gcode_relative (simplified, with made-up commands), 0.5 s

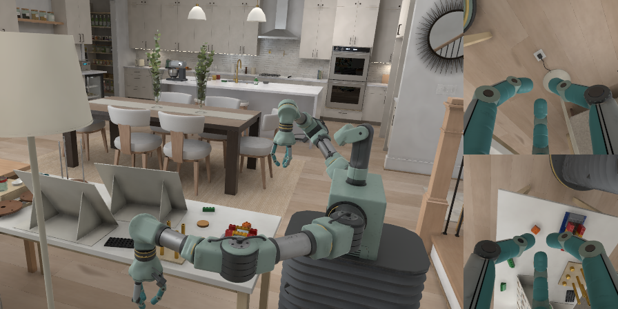R 326 -276 343, 0 0 -100, 28 96 0, 18, tips 0 -17 147, 15 8 147, -15 8 147. L 570 461 102, 0 1 -100, 2 100 1, 24, tips 0 20 146, 17 -10 147, -17 -10 147. Base. Camera 84 1225 833, 29 -91 -29, -95 -32 5

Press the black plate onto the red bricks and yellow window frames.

T1 G91 G1 X-0.1 Y0.4 Z0.1 A0.0 B0.0 C0.0 S18.0
T2 G91 G1 X0.1 Y0.3 Z-0.3 A0.0 B0.0 C0.0 S23.3
M100 (base) -9.0 141.6 -14.3
